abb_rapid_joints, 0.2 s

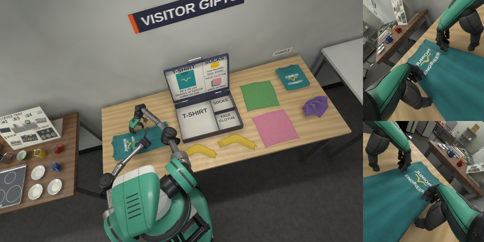R joints 79 23 -52 34 93 -86 -78, 639 -197 850, -6 2 -100, 12 99 1, 56, tips 15 11 124, 21 82 125, 4 82 125, -13 83 121, -28 84 109. L joints 89 -9 -95 72 -130 102 -57, 501 -124 851, 3 -4 -100, -75 -66 0, 56, tips 15 -11 124, 21 -82 125, 4 -82 125, -13 -83 121, -28 -85 109. Torso joints 219. Base. Camera -269 -167 2270, 44 -20 -87, -65 -75 -16
T_ROB_R: MoveAbsJ [79.1,22.6,-52.1,34.1,92.7,-85.6,-77.8], vmax, fine, tool0;
T_ROB_R: g_MoveTo 55.6;
T_ROB_R: Set_thumb [15.1,11.4,124.1];
T_ROB_R: Set_index [21.4,81.6,124.7];
T_ROB_R: Set_middle [3.6,82.4,125.0];
T_ROB_R: Set_ring [-12.8,82.9,121.4];
T_ROB_R: Set_little [-27.9,84.4,109.2];
T_ROB_L: MoveAbsJ [89.4,-9.4,-95.2,72.2,-130.1,102.3,-56.7], vmax, fine, tool0;
T_ROB_L: g_MoveTo 55.8;
T_ROB_L: Set_thumb [14.8,-11.3,124.4];
T_ROB_L: Set_index [21.0,-82.1,125.3];
T_ROB_L: Set_middle [3.9,-82.1,125.3];
T_ROB_L: Set_ring [-12.9,-83.1,121.2];
T_ROB_L: Set_little [-27.6,-84.8,109.1];
Set_torso [218.9];
Set_base [0.0,0.0,0.0];

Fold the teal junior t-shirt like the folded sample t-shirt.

T_ROB_R: MoveAbsJ [79.0,21.3,-52.2,31.6,92.1,-85.2,-79.7], vmax, fine, tool0;
T_ROB_R: g_MoveTo 55.7;
T_ROB_R: Set_thumb [15.2,11.7,124.1];
T_ROB_R: Set_index [21.3,81.8,124.7];
T_ROB_R: Set_middle [3.7,81.9,124.9];
T_ROB_R: Set_ring [-12.8,82.5,121.4];
T_ROB_R: Set_little [-27.9,84.6,109.2];
T_ROB_L: MoveAbsJ [88.5,-9.5,-96.0,71.7,-130.6,101.2,-56.0], vmax, fine, tool0;
T_ROB_L: g_MoveTo 56.0;
T_ROB_L: Set_thumb [14.9,-11.4,124.3];
T_ROB_L: Set_index [21.0,-81.4,125.3];
T_ROB_L: Set_middle [3.9,-82.2,125.3];
T_ROB_L: Set_ring [-12.9,-83.3,121.2];
Set_base [0.0,-0.2,0.0];
